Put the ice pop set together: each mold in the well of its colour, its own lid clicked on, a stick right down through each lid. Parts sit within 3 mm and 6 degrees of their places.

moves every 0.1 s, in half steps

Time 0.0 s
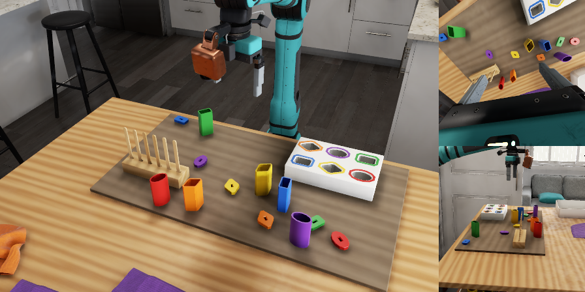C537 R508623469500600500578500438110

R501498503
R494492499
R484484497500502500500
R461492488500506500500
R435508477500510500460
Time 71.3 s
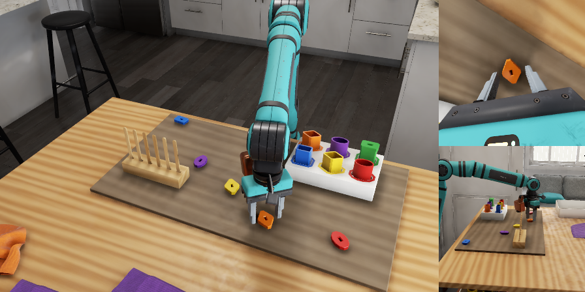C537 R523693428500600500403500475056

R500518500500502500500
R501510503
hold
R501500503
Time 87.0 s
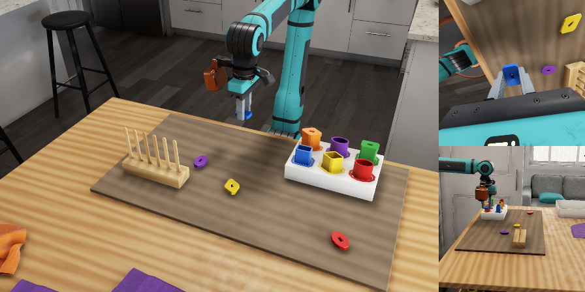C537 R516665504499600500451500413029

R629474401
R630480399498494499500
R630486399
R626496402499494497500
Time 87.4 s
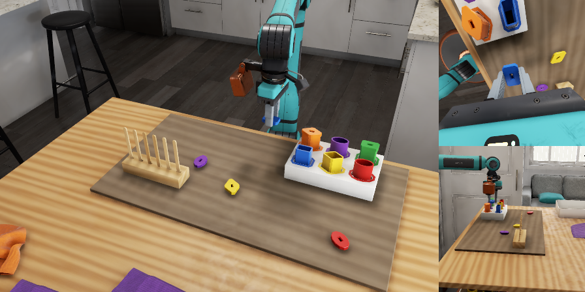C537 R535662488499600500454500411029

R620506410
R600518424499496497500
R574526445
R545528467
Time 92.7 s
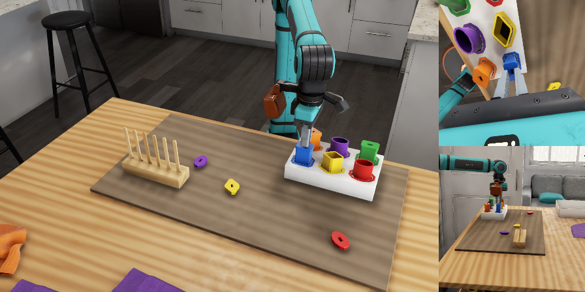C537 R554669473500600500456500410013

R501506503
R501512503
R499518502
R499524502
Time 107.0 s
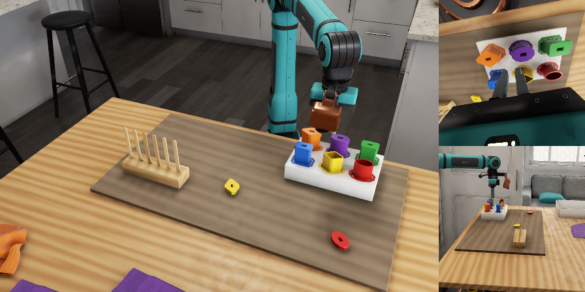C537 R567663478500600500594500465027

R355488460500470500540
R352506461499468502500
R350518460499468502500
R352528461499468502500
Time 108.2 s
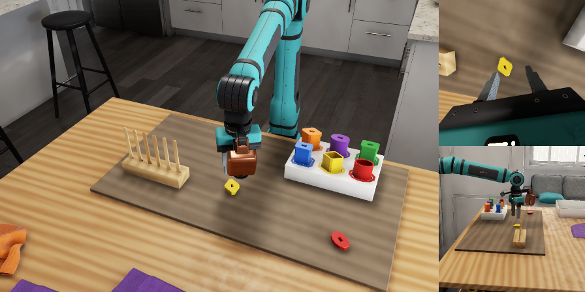C537 R507683461501600500600499509056

R461558492499492502500
R481538497
R493524501
hold
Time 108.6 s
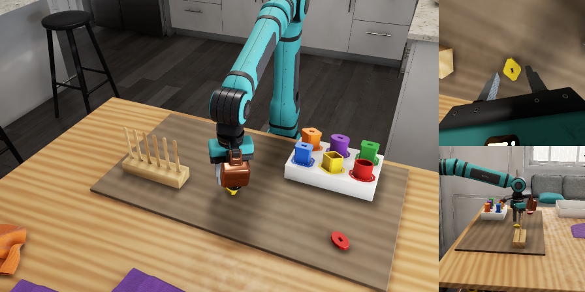C537 R503690460500600500599500511056

R500506500
hold
hold
hold
R501510503500502500500
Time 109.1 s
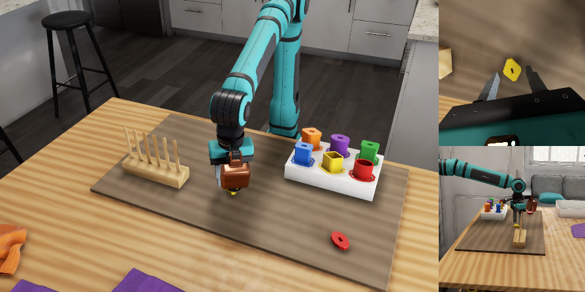C537 R503690460500600500599500511056

R501522503
R502528501500504500500
R502526501
R502518501
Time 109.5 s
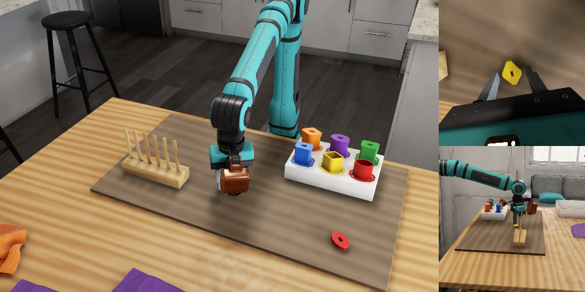C537 R503694460500600500600500510056

R501510503
hold
hold
R499500502500500500460
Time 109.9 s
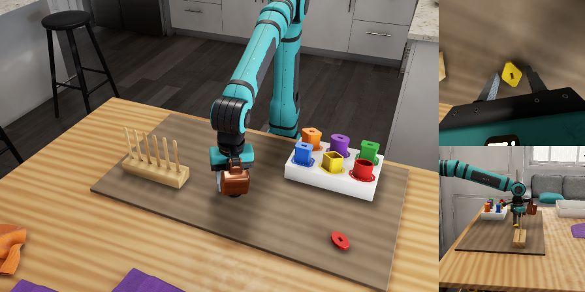C537 R503695460500600500600500510055

R499498502500500500460
R499498502500500500460
R499498502500500500490
R502496501500500500490
R507480504500498500490
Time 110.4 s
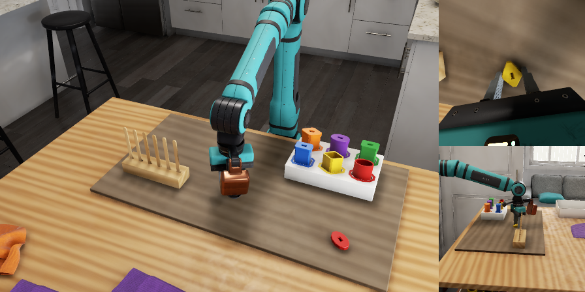C537 R503695460500600500600500510039

R516460503500494500500
R541432507500482500500
R570414508500470500500
R598406510500458500500
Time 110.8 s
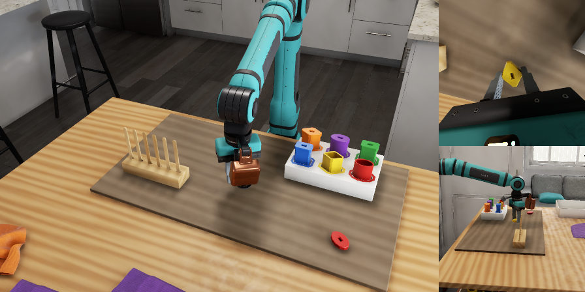C537 R510686460500600500598500519039

R615406512498452499500
R624414512498448499500
R627420513501446498500
R630428512501444498500
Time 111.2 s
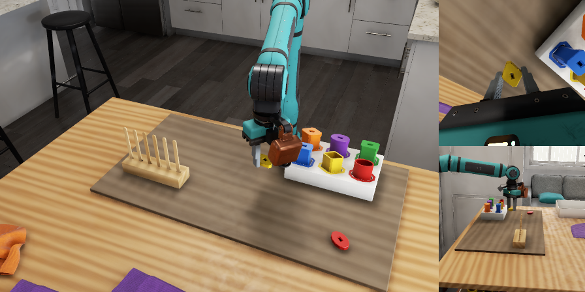C537 R528673461499600500590501544039

R630436512501444498500
R631444515501444498500
R631450515499444497500
R631458515501444498500
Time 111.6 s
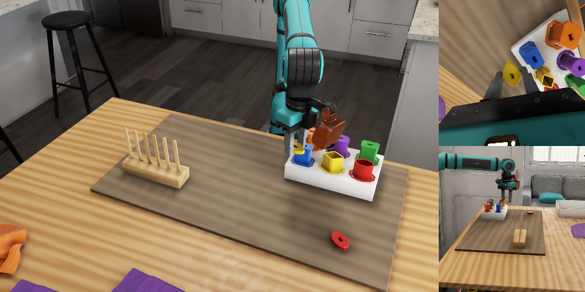C537 R545666463500600500575500566039

R629466514501444498500
R624482514501446498500
R613496511499450497500
R587514509499462497500
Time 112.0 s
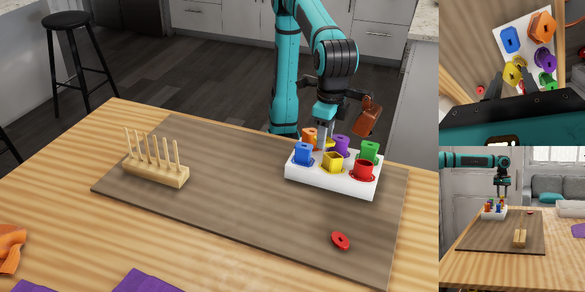C537 R565663464500600500552500586039

R559526507498474499500
R533526505
R516522503500494500500
hold
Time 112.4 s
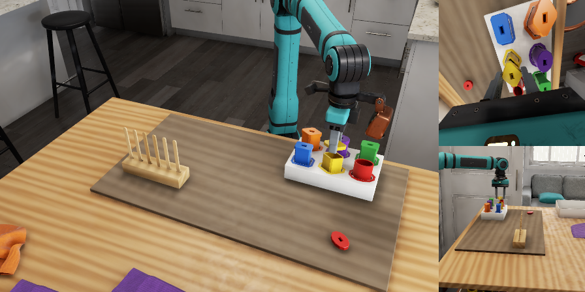C537 R571666465500600500544500590039

R501506503
R501502503
hold
hold
R502508501495500491500
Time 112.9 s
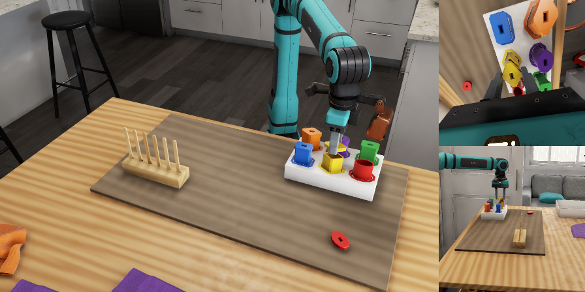C537 R571667465500600500544500590039

R504516502491498482500
R504522502488498474500
R504522502488498474500
R502516501489500481500
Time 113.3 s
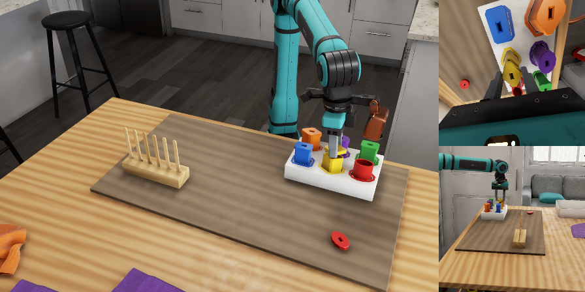C537 R572670465510599495543500590039

R501512503
R496504505
R493502505
R490500506501500503500
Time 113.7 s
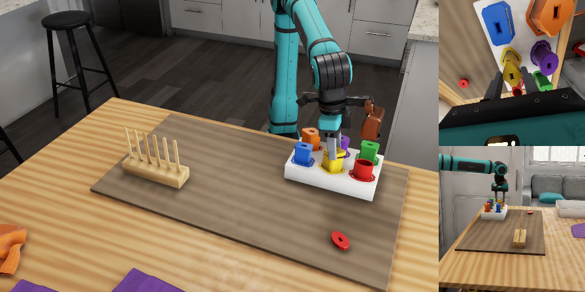C537 R572672465515599492544501590039

R490500506504500506500
R493500505507500512500
R496500505509500518500
R501502503511500523500
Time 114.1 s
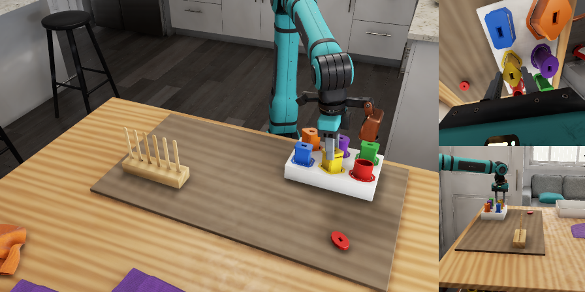C537 R570672465510599495544500590039

R502502501511500523500
R504504502509500518500
R504504500
hold
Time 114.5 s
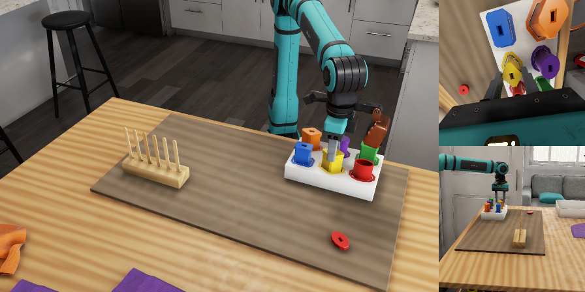C537 R571673465500600500543500590039

R504500502
hold
hold
hold
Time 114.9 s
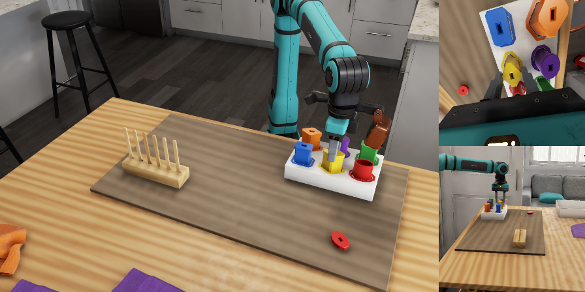C537 R571673465499600501544500590039

hold
R499500502500500500510
R499500502500500500509
hold
hold
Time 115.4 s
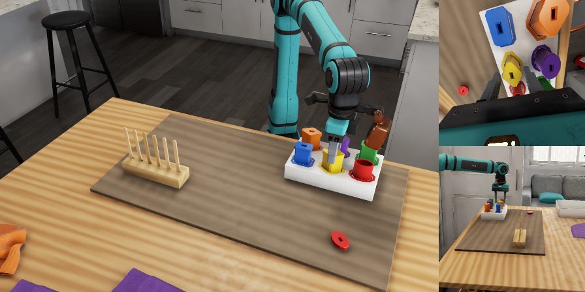C537 R571674465499600501544500590048

R500490504
R500478504
R500470504
R501470503
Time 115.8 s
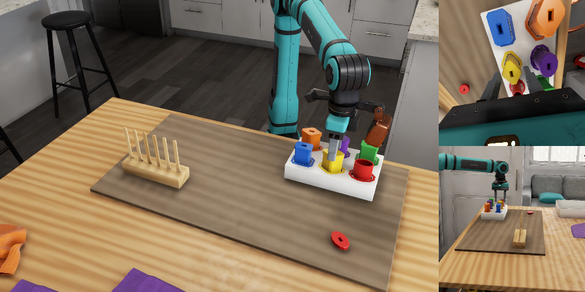C537 R571671465499600501544500590048

R499478502
R499484502
hold
hold
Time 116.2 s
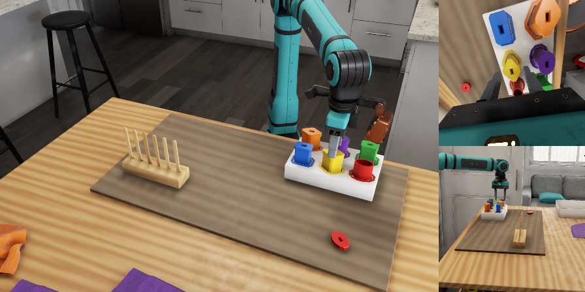C537 R571669465499600501544500590048

hold
R501498503498500499465
hold
hold
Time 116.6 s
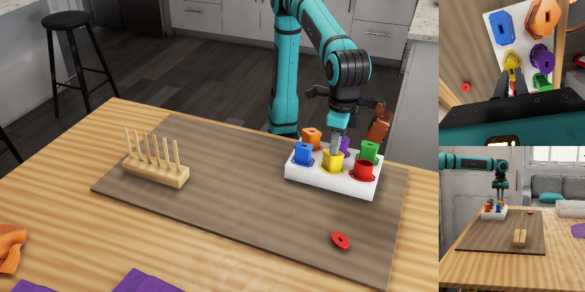C537 R571669465500600500544500590013

R500498504500500500500
R499502502
R499508502
R499516502
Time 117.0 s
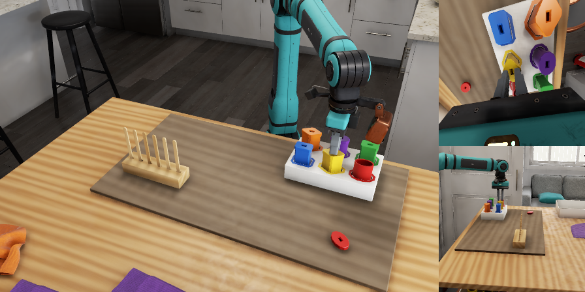C537 R571670465499600500544500590013

R500522504
R500524504
R501530503
R499534502
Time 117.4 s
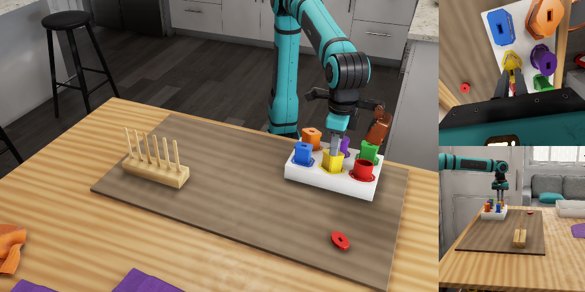C537 R571671465500600499544501590013

R499536502
hold
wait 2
R499518502
R499496497502502501500
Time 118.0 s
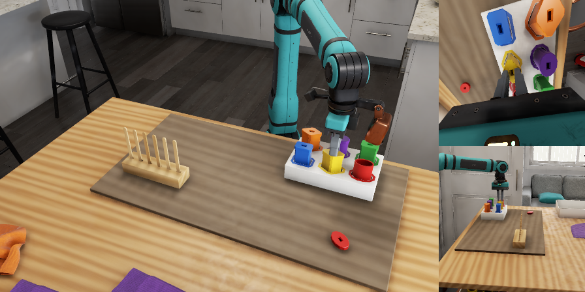C537 R571671465500600499544501590013

R497470479502508501500
R495446455502518501500
R493442423500532500500
R490458397500542500537
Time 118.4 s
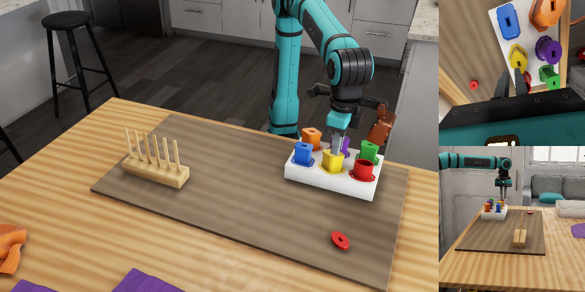C537 R571665458500600500552500585013

R487492378500550500500
R485518368500554500500
R486538364498556499500
R486554364497556501500
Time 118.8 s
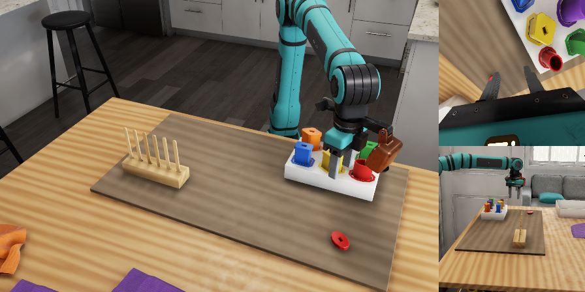C537 R568667438500600501574499568050

R486566366497554501500
R486578370499552502500
R487586382498548499500
R489588399498542499500
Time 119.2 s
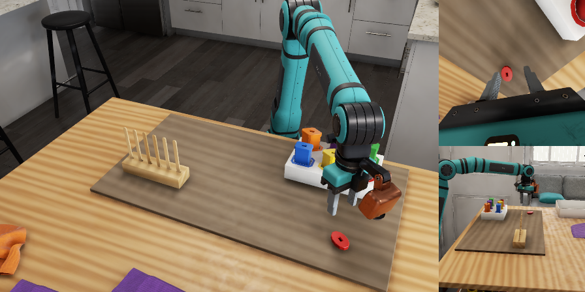C537 R566679418500600501589500545050

R493576428498530499500
R495560455498520499500
R497540479
R499524493
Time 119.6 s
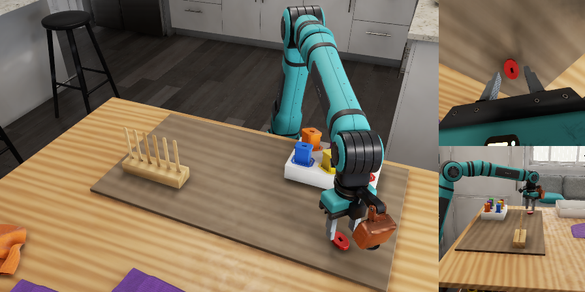C537 R565689410500600500594499535050

R499514497
hold
hold
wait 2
R501508503
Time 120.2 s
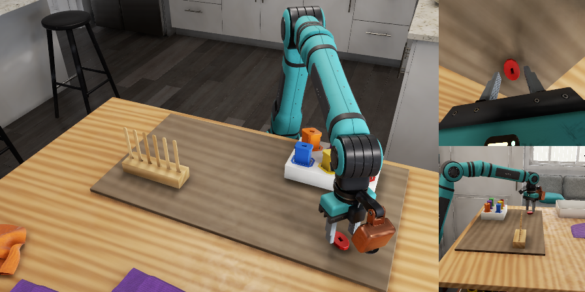C537 R565690410500600500594500535050

R501520503499502502500
R501526503
R499524502
R499518502
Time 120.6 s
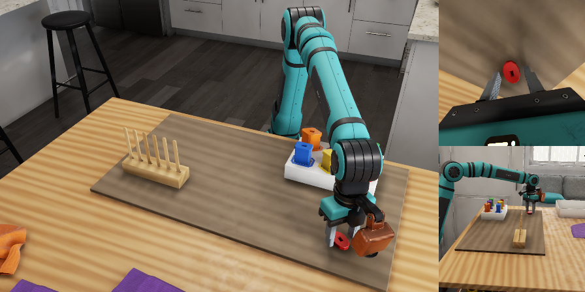C537 R565694410500600500594500534050

hold
R499504502
hold
R500498504500500500460
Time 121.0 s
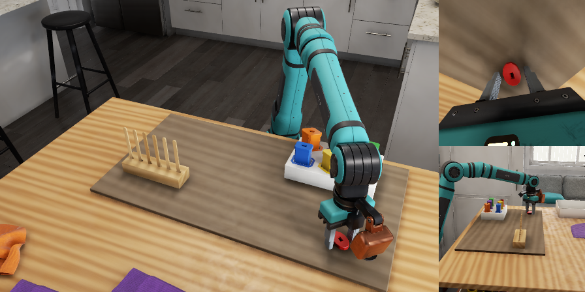C537 R565695410500600500594500534050

R501498503500500500460
R501498503500500500460
R499498502500500500490
R501494503500500500490
R501482507500498500490
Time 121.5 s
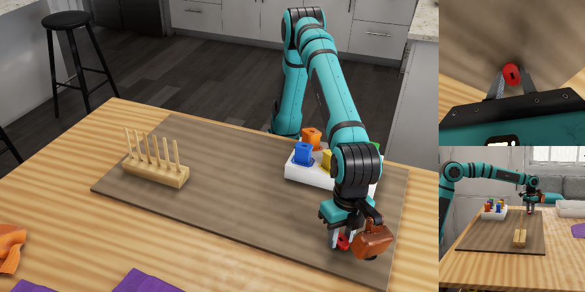C537 R565696410500600500594500534033

R505462516500494500500
R516438535498486499500
R528418556498474499500
R539408579500464500500
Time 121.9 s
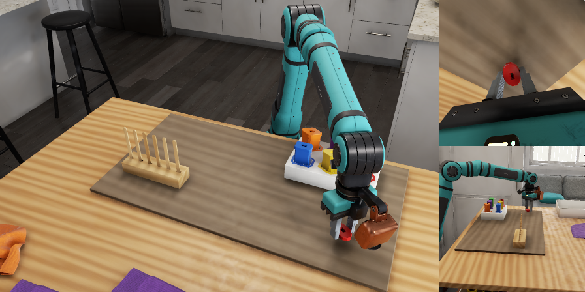C537 R567689413500600500592500539033

R545406594500456500500
R549410604500452500500
R552416608501450498500
R554424611501450498500
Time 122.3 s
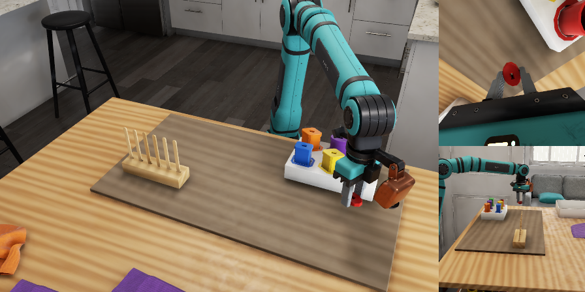C537 R574675427500600499580501560033

R554432611503450499500
R554440611500448500500
R554450609500450500500
R548466602500452500500
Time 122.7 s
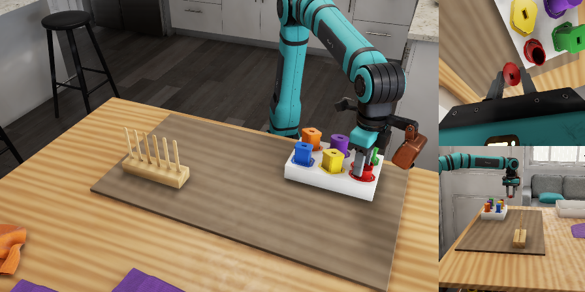C537 R583666444500600499561501579033

R544482588501460498500
R530500566503470499500
R521512544501480498500
R510516525500490500500
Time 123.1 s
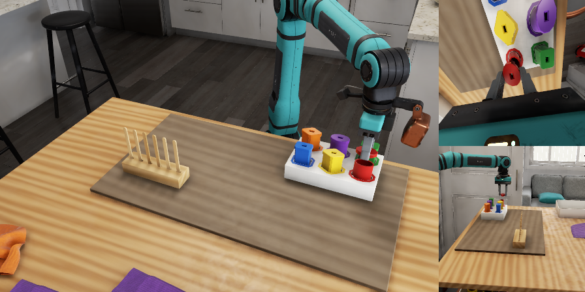C537 R588665454500600500547500588033

R505512512
R502508505
hold
hold
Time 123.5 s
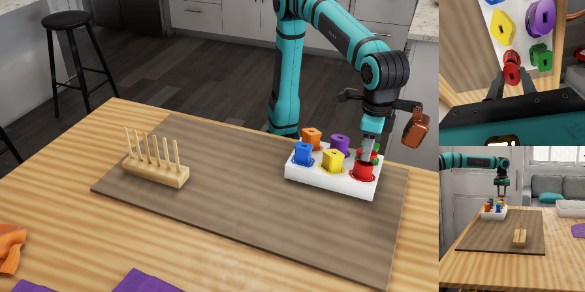C537 R589667456500600500544500590033

hold
hold
R501508503495498488500
R501516503490498480500
R501522503486498473500
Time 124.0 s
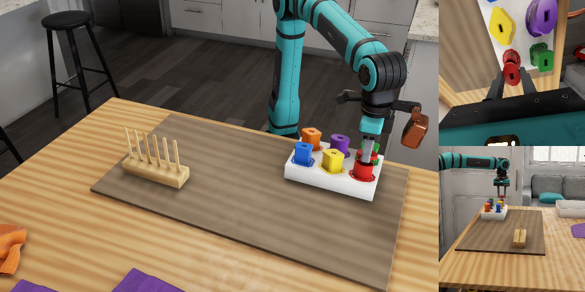C537 R590668456502600499544500590033

R501522503486498473500
R504518502
R502512501495500488500
R498504504
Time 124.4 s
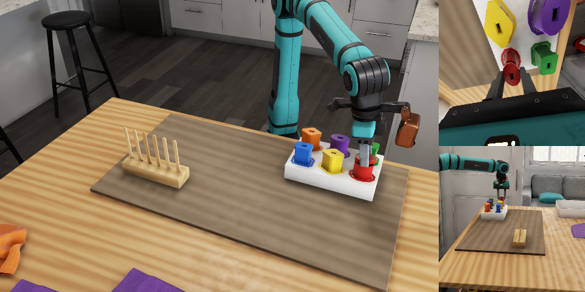C537 R590672456515599493543500590033

R493500505
R489498508501500503500
R489498508504500506500
R492500507506500514500
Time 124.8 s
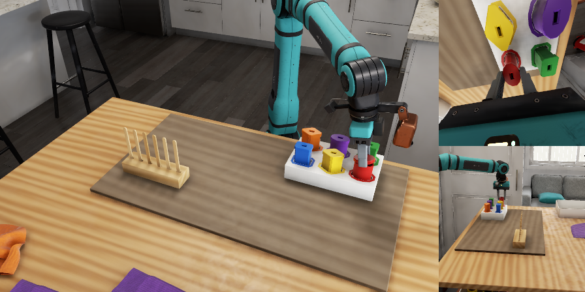C537 R589672456515599493543500590033

R496502505508500520500
R499502502511500523500
R502502501511500523500
R504502500
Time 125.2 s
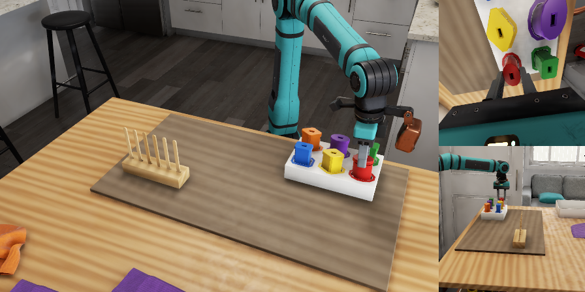C537 R588673456505600498543500590033

R506504501
R504502502502500505500
hold
hold
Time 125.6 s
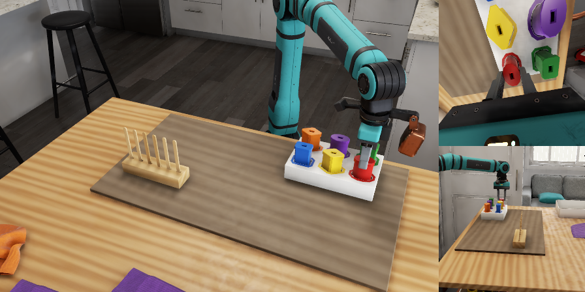C537 R589673456500600500543500590033

R501498503
hold
hold
R501498503500500500510
R499498502500500500509
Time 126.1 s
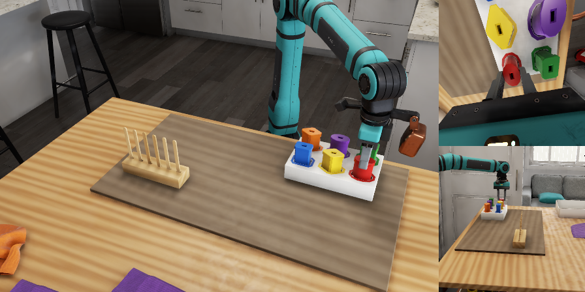C537 R589673456500600500543500590041

hold
hold
R501490503
R501478503
